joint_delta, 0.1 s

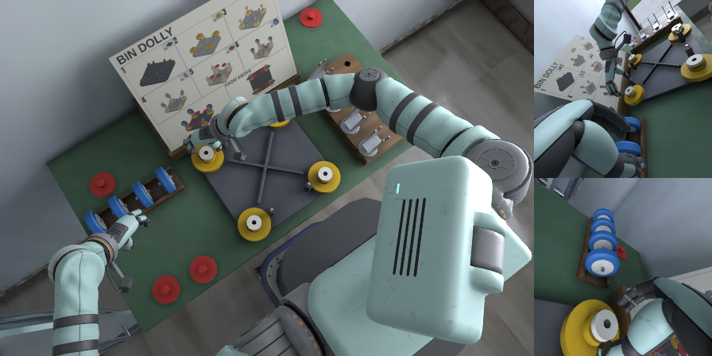R joints 72 14 -74 70 72 -51 33, 507 125 83, 1 2 -100, 57 82 2, 52, tips 12 7 105, 20 72 105, 5 72 105. L joints 3 89 -7 113 125 -61 -23, 383 363 189, 0 -1 -100, -57 82 0, 36, tips 13 -15 104, 20 -64 105, 6 -64 105. Torso joints 295. Base. Camera 125 196 1089, 22 -15 -96, -57 -82 0

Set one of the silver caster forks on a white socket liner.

R516556514586501446582502t500499500i500501500m500501500 L500500500501499500501501t500500500i500500500m500500500 B500500500
